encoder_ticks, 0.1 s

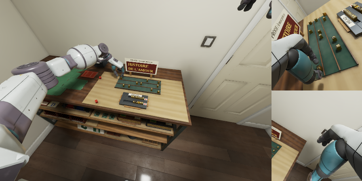R joints 113 56 -55 108 -102 105 -134, 630 -289 584, 0 0 -100, 100 0 0, 119, tips 21 -14 152, 30 130 154, 6 130 155. L joints 87 43 -78 60 115 -70 -74, 815 310 73, 0 0 -100, -14 99 0, 10, tips 21 -37 153, 23 -80 154, 9 -54 92. Torso joints 531. Base. Head 12 47. Camera 152 16 627, 66 14 -74, 20 -98 0
3338,2688,1425,3280,891,3239,519,119,21,-14,152,30,130,154,6,130,155,3039,2541,1159,2730,3357,1251,1202,10,21,-37,153,23,-80,154,9,-54,92,531,0,0,2048,2181,2587

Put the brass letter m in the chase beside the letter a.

3338,2688,1425,3280,891,3239,519,119,21,-14,152,30,130,154,6,130,155,3031,2522,1161,2711,3351,1259,1196,10,21,-37,153,23,-80,154,9,-54,92,531,0,0,2048,2181,2586
